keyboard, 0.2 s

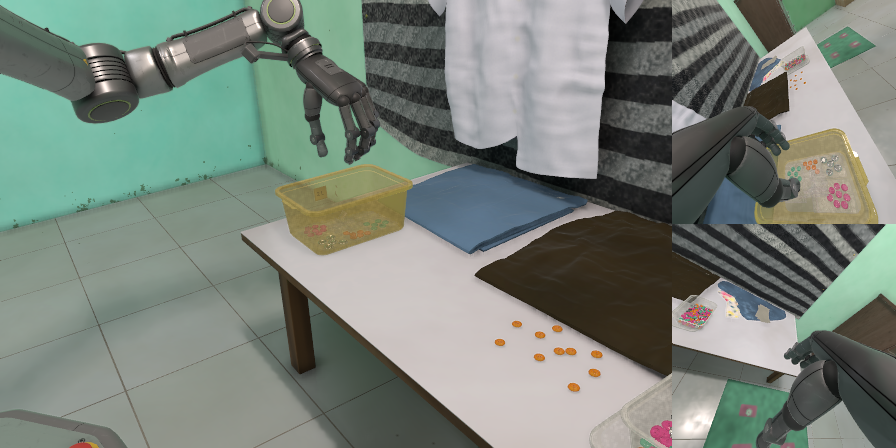R 158 113 -15, 0 100 0, 98 0 21, 114, tips 18 -13 147, 25 124 148, 5 125 149, -15 125 145, -33 123 122. L -23 296 965, 0 100 0, -77 0 64, 48, tips 18 -23 148, 25 -88 150, 5 -88 149, -15 -89 145, -32 -92 130. Camera 454, -3 41 91, 100 8 0

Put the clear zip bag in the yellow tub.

esc
